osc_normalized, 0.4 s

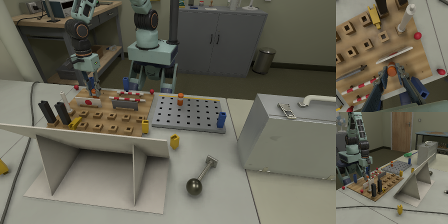R 452 -122 73, 0 0 -100, 0 -100 0, 26. Base. Camera 1054 395 533, -76 -18 -63, -26 97 3

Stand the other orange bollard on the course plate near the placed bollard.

[-0.006, 0.036, 0.148, 0.000, 0.000, 0.000, 0.77, 0.000, 0.000, 0.000]
